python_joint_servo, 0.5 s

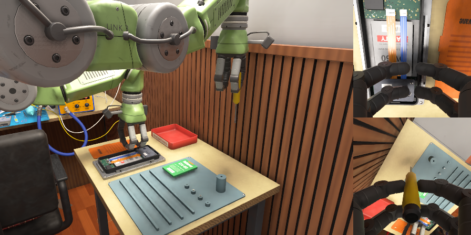R joints -12 35 39 45 105 165 -91, 624 -86 1061, 0 0 -100, -89 -46 0, 11, tips 18 -14 130, 18 13 130, -18 6 129, -18 -6 129. L joints -3 -9 54 55 133 129 38, 489 179 854, -7 1 -100, 14 99 0, 6, tips 18 11 131, 18 -11 130, -18 -11 131, -18 11 131. Torso joints 766. Base. Camera 116 -478 1218, 61 72 -34, 76 -65 0
right.servo_j([-0.202, 0.608, 0.677, 0.779, 1.826, 2.885, -1.592])
right.gripper.move(0.011)
right.move_thumb(0.018, -0.014, 0.130)
right.move_index(0.018, 0.013, 0.130)
right.move_middle(-0.018, 0.006, 0.129)
right.move_ring(-0.018, -0.006, 0.129)
left.servo_j([-0.050, -0.160, 0.935, 0.960, 2.321, 2.260, 0.669])
left.gripper.move(0.006)
left.move_thumb(0.018, 0.011, 0.131)
left.move_index(0.018, -0.011, 0.130)
left.move_middle(-0.018, -0.011, 0.131)
left.move_ring(-0.018, 0.011, 0.131)
torso.move(0.766)
base.move(0.000, 0.000, 0.000)

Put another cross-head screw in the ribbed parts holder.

right.servo_j([-0.203, 0.608, 0.678, 0.779, 1.825, 2.885, -1.592])
right.gripper.move(0.000)
right.move_thumb(0.018, -0.006, 0.127)
right.move_index(0.018, -0.001, 0.122)
right.move_middle(-0.018, -0.005, 0.123)
right.move_ring(-0.018, 0.005, 0.123)
left.servo_j([-0.050, -0.150, 0.898, 0.963, 2.347, 2.219, 0.695])
left.move_index(0.018, -0.011, 0.131)
